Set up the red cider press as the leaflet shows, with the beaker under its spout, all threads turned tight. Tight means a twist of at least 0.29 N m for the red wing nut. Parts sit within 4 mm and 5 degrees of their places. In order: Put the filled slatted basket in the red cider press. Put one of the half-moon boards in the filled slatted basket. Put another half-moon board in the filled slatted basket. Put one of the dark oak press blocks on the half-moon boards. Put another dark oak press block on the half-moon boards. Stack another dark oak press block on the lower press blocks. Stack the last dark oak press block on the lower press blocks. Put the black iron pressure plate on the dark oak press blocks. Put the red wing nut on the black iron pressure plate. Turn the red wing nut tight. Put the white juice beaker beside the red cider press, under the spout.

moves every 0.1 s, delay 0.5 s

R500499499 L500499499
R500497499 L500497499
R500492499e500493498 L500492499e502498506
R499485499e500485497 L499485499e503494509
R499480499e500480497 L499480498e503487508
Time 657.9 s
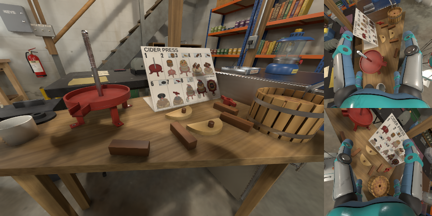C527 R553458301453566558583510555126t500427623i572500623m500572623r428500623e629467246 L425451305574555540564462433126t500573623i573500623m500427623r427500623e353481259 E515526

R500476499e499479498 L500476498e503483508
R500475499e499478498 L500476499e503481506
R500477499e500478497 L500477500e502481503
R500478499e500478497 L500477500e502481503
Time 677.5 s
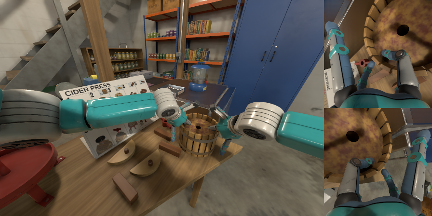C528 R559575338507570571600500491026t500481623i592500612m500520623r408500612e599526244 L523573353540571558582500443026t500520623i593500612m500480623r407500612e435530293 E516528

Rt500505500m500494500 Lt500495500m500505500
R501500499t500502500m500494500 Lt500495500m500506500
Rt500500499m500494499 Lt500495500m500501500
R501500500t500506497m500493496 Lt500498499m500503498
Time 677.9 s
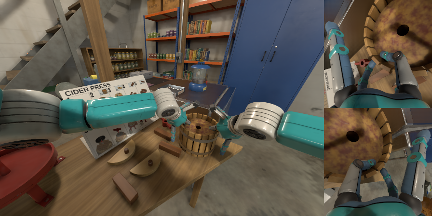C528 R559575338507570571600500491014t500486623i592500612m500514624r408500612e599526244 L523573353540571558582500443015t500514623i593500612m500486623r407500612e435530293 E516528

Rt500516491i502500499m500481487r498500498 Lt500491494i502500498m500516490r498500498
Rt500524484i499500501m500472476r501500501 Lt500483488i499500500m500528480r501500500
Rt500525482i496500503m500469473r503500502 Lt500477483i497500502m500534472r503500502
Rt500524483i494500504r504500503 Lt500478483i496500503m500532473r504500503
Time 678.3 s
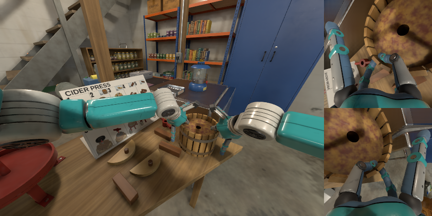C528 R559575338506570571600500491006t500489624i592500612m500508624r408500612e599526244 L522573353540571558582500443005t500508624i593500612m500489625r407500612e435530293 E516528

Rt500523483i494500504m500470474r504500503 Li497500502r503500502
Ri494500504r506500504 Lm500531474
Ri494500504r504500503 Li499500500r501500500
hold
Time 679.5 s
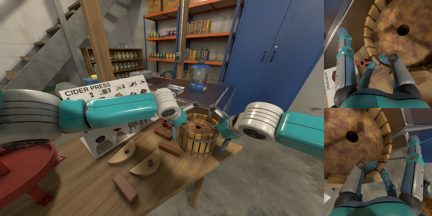C528 R559575339507570571600500491002t500491623i580500620m500506622r417500618e599526244 L522573353540571558582500443002t500507622i581500620m500492623r419500620e435530293 E516528

Ri499500500r501500500
Ri497500501r502500501
hold
Rr503500501
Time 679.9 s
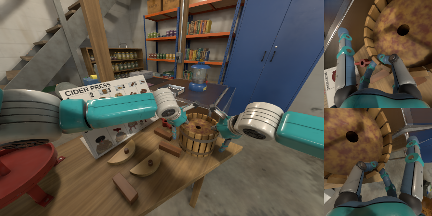C528 R559575339507570571600500491002t500491623i579500621m500506622r421500621e599526244 L523573353540571558582500443002t500506622i581500620m500492623r419500620e435530293 E516528

hold
R500498498 L500496499
R500495498 L500494499
R500490499 L500489499
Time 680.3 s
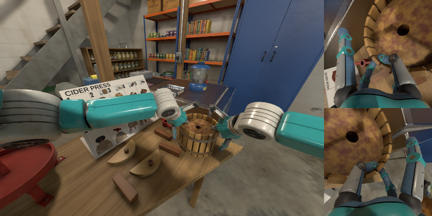C528 R559575339507570571600500491002t500491623i577500621m500506622r422500621e599526244 L523573353540571558582500443002t500506622i581500620m500492623r419500620e435530293 E516528

R500484499 L500483499
R500477500 L499478499
R499474499 L498473498
R499474498 L498475498
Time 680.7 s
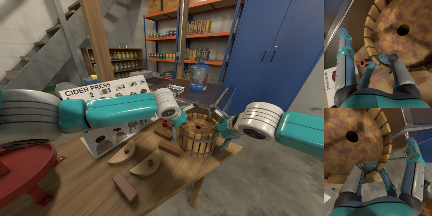C528 R559575338507571570600500491002t500491623i576500621m500506622r425500622e599526244 L522573353540571557582500443002t500507622i581500620m500492623r419500620e435529293 E516528

R499478498e506492504 L499480498
R500484498e505494503 L499486498
R499490498e502497502 L499490499
R499493498e501498501 L499493498
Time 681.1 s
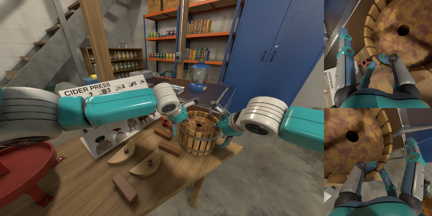C528 R559569338507571570600500491002t500491623i576500621m500506622r425500622e600524245 L522566353540571558582500442002t500507622i581500620m500492623r419500620e434528294 E516528

hold
hold
hold
hold
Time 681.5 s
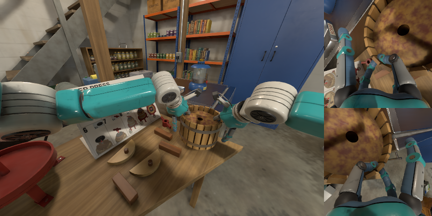C528 R559563338507571570600500491002t500491623i576500621m500506622r425500622e602522246 L522561353540571558582500443002t500507622i581500620m500492623r419500620e433527295 E516528

hold
R499495497
L499496497
hold
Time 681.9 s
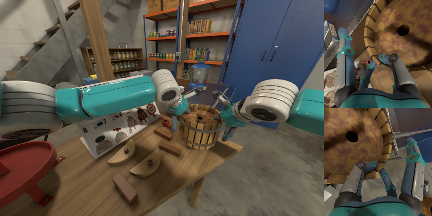C528 R559563338507571570600500491002t500491623i576500621m500506622r425500622e602522246 L522560353540571558582500443002t500507622i581500620m500492623r419500620e433526296 E516528

hold
hold
R499493498 L499493498
R499490497 L499490497
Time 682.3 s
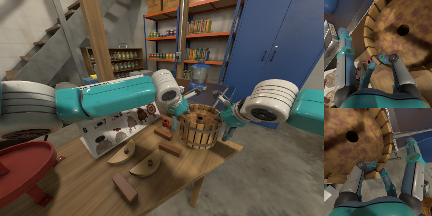C528 R559562338507571570600500491002t500491623i576500621m500506622r425500622e602522246 L522560353540571558582500443002t500507622i581500620m500492623r419500620e433527295 E516528

R499483496 L499483496
R499477495501499500500 L499477494500499499500e498494505
R499470495 L498470493e498492507
R498465494500498500500 L497465492501499500500e498491508
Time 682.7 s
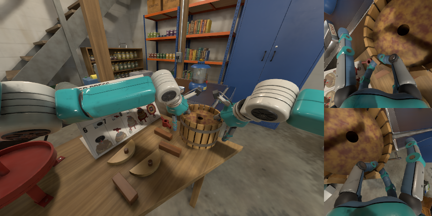C528 R559562338507571570600500491002t500491623i576500621m500506622r425500622e602521246 L522560353540571558582500443002t500507622i581500620m500492623r419500620e433527295 E516528

R498460493 L497460492501499500500e500489509
R499458493500498500500 L498458491500498500500e502488509
R499457492 L497457490e504487509
R498457493501499500500 L497457491500499500500e504486510
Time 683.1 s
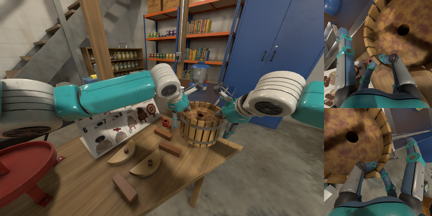C528 R558554337506570571600500492002t500491623i576500621m500506622r425500622e604519246 L522552351540571558582499443002t500507622i581500620m500492623r419500620e432524297 E516528

R498459493501498500500 L497459492501498500500e505485510
R498462493500498500500 L497462492e506485509
R499465494500499500500 L498466492500499500500e505487507
R499471494500499500500 L498471493500499500500e505488506
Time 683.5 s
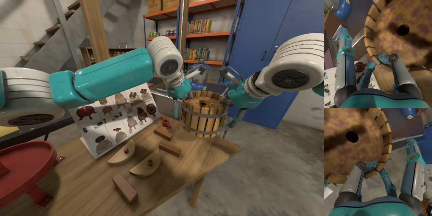C528 R558538335504571571600500494002t500491623i576500621m500506622r425500622e608512249 L521535348539571559584500445002t500507622i581500620m500492623r419500620e433520301 E516528

R499477495 L498477494
R499483496 L499482496
R499488497 L499488497
R499491497 L499492497
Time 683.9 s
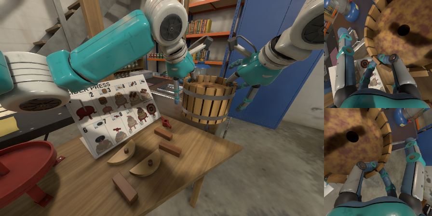C528 R557524333503570571600500496002t500491623i576500622m500506622r425500622e610505252 L520522346538571560585500447002t500507622i581500620m500492623r419500620e435513305 E516528

hold
hold
hold
R499494498 L499494498e503502498
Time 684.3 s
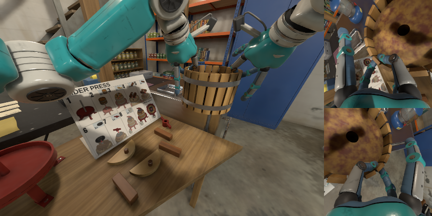C528 R557516332502571571600500497002t500491623i576500621m500506622r425500622e610502253 L520514345537571560585500448002t500507622i581500620m500492623r419500620e436511306 E516528

R499489497e493507499 L499488497e509504493
R500481497e486510497 L500481497e514502488
R500475497e484505497 L500475497e516498486
R499471497e483500499 L500470496e517493486
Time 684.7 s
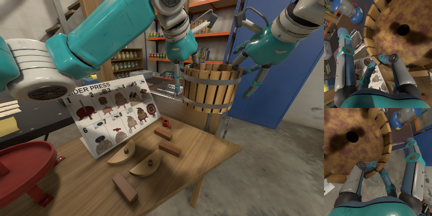C528 R557516332502571571600500497002t500491623i576500622m500506622r425500622e610502253 L520514345537571560585500448002t500507622i581500620m500492623r419500620e437510306 E516528

R499473497e484496499 L499471497e515490488
R499474498e486493499 L500473498e512488490
R499477497e488492499 L500476497e510488490
R499476497e488492499 L500476497e510488490
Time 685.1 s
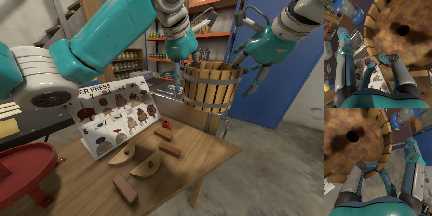C528 R557515332502570571600500497002t500491623i576500622m500506622r425500622e605509253 L520513345537571560585500448002t500507622i581500620m500492623r419500620e442516302 E516528

R499476497e486492499 L499476497e511488490
R499477497e486492499 L499476497e511487490
R499478497e484493498 L500477497e512488488
R499479497e482494497 L500479497e513489486
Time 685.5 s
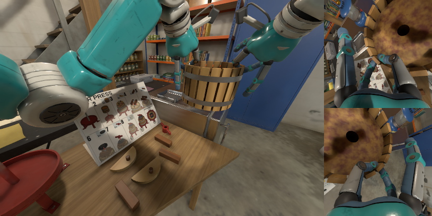C528 R557514332502570571600500497002t500491623i576500622m500507622r425500622e599515253 L520512345537571560585500448002t500507622i581500620m500492623r419500620e448520297 E516528

R499484497e480497495 L500483496e513492483
Re481504496 Le512499484
hold
hold
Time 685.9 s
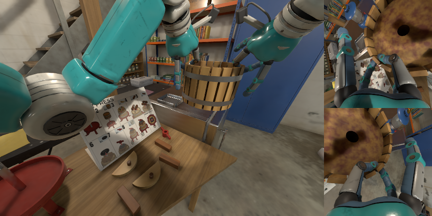C528 R557514332502570571600500497002t500491623i576500622m500507622r425500622e592522252 L520512345537571560585500448002t500507622i581500620m500492623r419500620e453524292 E516528

hold
hold
hold
R498495497500499500500 B500500504
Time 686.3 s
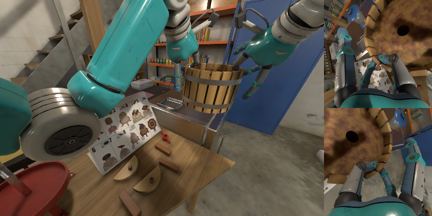C528 R557516332502570571600500497002t500492623i576500622m500507623r425500622e585527250 L520514345536571560585500448002t500507622i581500620m500492623r419500620e457528286 E516528

B500500510
B501500519
R498496497 B501501528
R497496498 L498495498 B501502535
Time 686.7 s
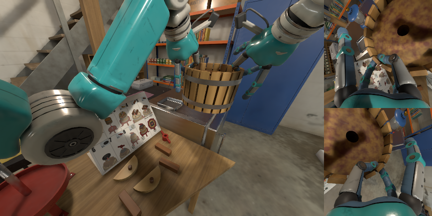C528 R557516332502570571600500497002t500492623i576500622m500507623r425500622e586527250 L520514345536571560586500448002t500507622i581500620m500492623r419500620e457528286 E516528

B501503540
Lt500478483m500531475 B502505545
B502506551
L499497498 B502508555
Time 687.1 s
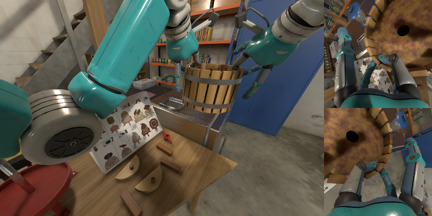C528 R557516332502571571600500497002t500492623i576500622m500507623r425500622e586527250 L520514345536571560586500448002t500507622i581500620m500492623r419500620e457528286 E516528

L499497498 B502511559
R498496498 B503513564
B504516568
L499496499 B504518569
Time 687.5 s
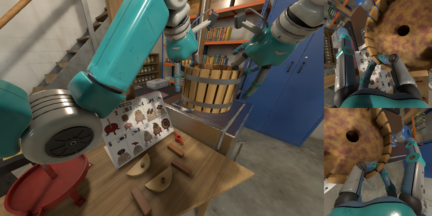C528 R557516332502570571600500498002t500492623i576500622m500507623r425500622e585527253 L519513345536571560586500448002t500507622i581500620m500492623r419500620e456528286 E516528

B504521568
R499496498 B505524569
L499496498 B505527568
L498497499500500499500 B504531562
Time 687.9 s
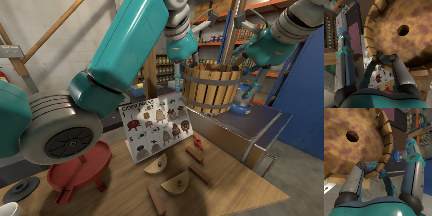C528 R557516332502570571600500498002t500492623i576500622m500507623r425500622e585527251 L519514345536571560586500448002t500507622i581500620m500492623r419500620e457528287 E516528

B504534559
B504537556
B503540554
B502543553
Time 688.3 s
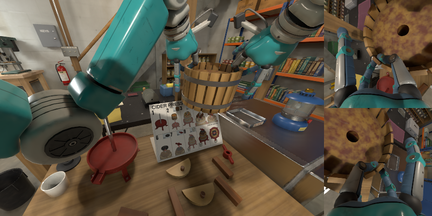C528 R557516332502570571600500498002t500492623i576500622m500507623r425500622e584527254 L519514345536571560586500448002t500507622i582500620m500491623r418500620e455528286 E516528

B502546550
B502550545
L500496499 B501552541
B501555537
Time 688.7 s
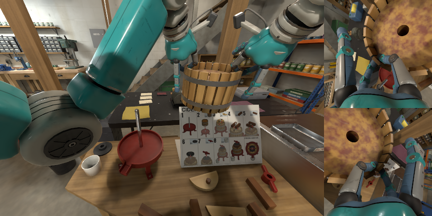C528 R557516332502571571600500498002t500492623i576500622m500507623r425500622e585527251 L519514345537571560586500448002t500507622i582500620m500492623r418500620e457528287 E516528

B500558531
B499560525
L500496497 B499562519
B499565512
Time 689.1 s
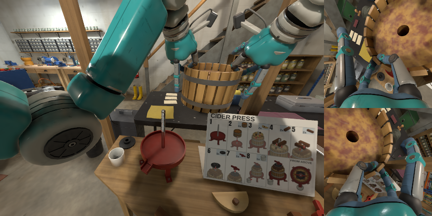C528 R557516332502571571600500498002t500492623i576500622m500507623r425500622e585527251 L519514345537571560586500448002t500507622i582500620m500492623r418500620e457528287 E516528

B499566505
B499566513
B499564533
hold
